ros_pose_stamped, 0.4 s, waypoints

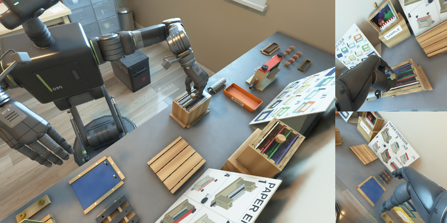R 450 -34 272, 0 0 -100, 85 52 0, 96, tips 15 -12 123, 21 106 124, 4 106 125, -13 107 122, -28 104 102. L 377 465 135, -1 0 -100, -90 -44 1, 9, tips 16 -29 124, 15 -61 125, 6 -45 62, -10 -43 56, -22 -42 50. Base. Camera 761 134 675, -52 28 -80, 46 89 1
right_pose: {position: {x: 0.4499, y: -0.0336, z: 0.2716}, orientation: {x: -0.490, y: -0.871, z: 0.001, w: 0.000}}
right_gripper: {position: 0.0960}
right_thumb: {thumb_x: 0.0150, thumb_y: -0.0120, thumb_z: 0.1231}
right_index: {index_x: 0.0211, index_y: 0.1056, index_z: 0.1242}
right_middle: {middle_x: 0.0040, middle_y: 0.1063, middle_z: 0.1253}
right_ring: {ring_x: -0.0125, ring_y: 0.1067, ring_z: 0.1216}
right_little: {little_x: -0.0281, little_y: 0.1044, little_z: 0.1022}
left_pose: {position: {x: 0.3772, y: 0.4654, z: 0.1353}, orientation: {x: 0.850, y: -0.527, z: -0.002, w: 0.004}}
left_gripper: {position: 0.0086}
left_thumb: {thumb_x: 0.0157, thumb_y: -0.0294, thumb_z: 0.1242}
left_index: {index_x: 0.0155, index_y: -0.0609, index_z: 0.1251}
left_middle: {middle_x: 0.0064, middle_y: -0.0451, middle_z: 0.0625}
left_ring: {ring_x: -0.0101, ring_y: -0.0432, ring_z: 0.0555}
left_little: {little_x: -0.0220, little_y: -0.0418, little_z: 0.0504}
base: {forward: 0.0000, left: 0.0000, turn_left: 0.000}

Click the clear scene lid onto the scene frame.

right_pose: {position: {x: 0.4491, y: -0.0335, z: 0.2719}, orientation: {x: -0.490, y: -0.871, z: 0.001, w: 0.000}}
left_pose: {position: {x: 0.3759, y: 0.4650, z: 0.1275}, orientation: {x: 0.850, y: -0.527, z: -0.002, w: 0.003}}
left_gripper: {position: 0.0000}
left_thumb: {thumb_x: 0.0190, thumb_y: -0.0569, thumb_z: 0.1131}
left_index: {index_x: 0.0208, index_y: -0.0340, index_z: 0.1138}
left_middle: {middle_x: 0.0064, middle_y: -0.0450, middle_z: 0.0635}
left_ring: {ring_x: -0.0104, ring_y: -0.0426, ring_z: 0.0557}
left_little: {little_x: -0.0214, little_y: -0.0413, little_z: 0.0508}
base: {forward: 0.0001, left: 0.0000, turn_left: 0.000}
